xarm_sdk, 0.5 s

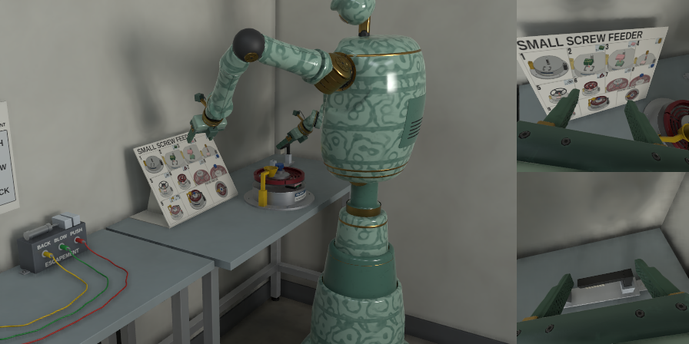R 565 -401 107, 76 0 -64, 1 -100 1, 95. L 478 340 299, 65 -33 -68, -45 -89 -1, 70. Base. Camera -764 1918 784, 51 -81 -29, -84 -54 0
right.set_servo_cartesian([565.0, -401.0, 107.4, 179.4, -49.8, 1.2])
right.set_gripper_position(732)
left.set_servo_cartesian([477.7, 340.3, 299.3, -179.5, -46.9, -27.3])
left.set_gripper_position(542)
base.move(0.0, 0.0, 0.0)

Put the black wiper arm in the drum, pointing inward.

right.set_servo_cartesian([564.7, -401.7, 95.6, 179.2, -50.0, 1.2])
left.set_servo_cartesian([477.5, 340.3, 299.5, -179.5, -46.9, -27.3])
